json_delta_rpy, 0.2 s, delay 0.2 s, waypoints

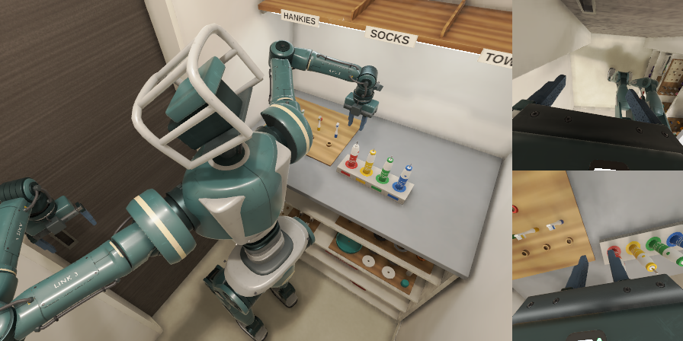R 9 -586 182, 0 0 -100, -99 -11 0, 36. L 311 402 251, 0 0 -100, 0 -100 0, 110. Base. Camera -375 241 943, 51 -40 -76, -69 -72 -9

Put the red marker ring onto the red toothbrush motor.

{"right": {"position": {"x": 45.6, "y": -20.3, "z": -18.0}, "rotation": {"roll": 0.3, "pitch": -0.4, "yaw": 0.0}}, "left": {"position": {"x": -0.2, "y": -0.2, "z": 0.5}}, "base": {"forward": -0.5, "left": 0.4, "turn_left": 0.0}}
